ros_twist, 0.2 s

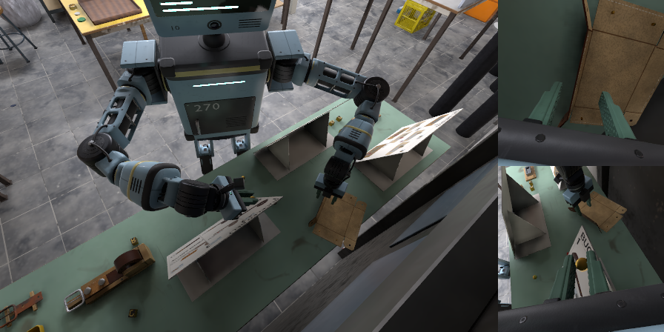R 491 44 1145, -20 73 -65, 96 27 1, 17. L 422 380 888, 8 8 -99, 63 77 11, 52. Base. Camera 799 -39 1795, -54 12 -83, 18 98 3

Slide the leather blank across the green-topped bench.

right_twist: {linear: {x: 0.000, y: 0.000, z: 0.000}, angular: {x: 0.00, y: 0.00, z: 0.00}}
right_gripper: {position: 0.000}
left_twist: {linear: {x: -0.008, y: -0.008, z: 0.005}, angular: {x: 0.06, y: -0.03, z: 0.00}}
left_gripper: {position: 0.052}
cmd_vel: {linear: {x: 0.000, y: 0.000}, angular: {z: 0.00}}
